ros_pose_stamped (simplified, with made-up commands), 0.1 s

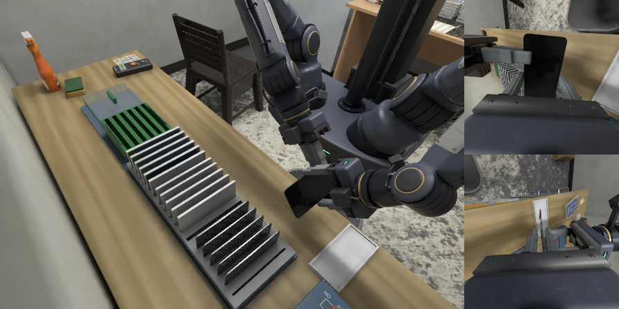R 342 129 963, 0 71 -71, 0 71 71, 16. L 384 160 948, 0 -70 -71, 0 71 -70, 72. Base. Camera 777 316 1449, -45 -52 -73, -77 64 2
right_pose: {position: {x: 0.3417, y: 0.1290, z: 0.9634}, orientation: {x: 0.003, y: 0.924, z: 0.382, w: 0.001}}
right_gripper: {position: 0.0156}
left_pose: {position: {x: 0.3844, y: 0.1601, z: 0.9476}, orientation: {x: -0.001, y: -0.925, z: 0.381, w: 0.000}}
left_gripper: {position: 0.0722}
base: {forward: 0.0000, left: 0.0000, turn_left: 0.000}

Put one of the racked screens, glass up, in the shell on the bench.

right_pose: {position: {x: 0.3421, y: 0.1267, z: 0.9657}, orientation: {x: 0.002, y: 0.924, z: 0.383, w: 0.002}}
left_pose: {position: {x: 0.3848, y: 0.1629, z: 0.9449}, orientation: {x: -0.001, y: -0.925, z: 0.381, w: 0.000}}
left_gripper: {position: 0.0663}
base: {forward: 0.0000, left: -0.0001, turn_left: 0.000}
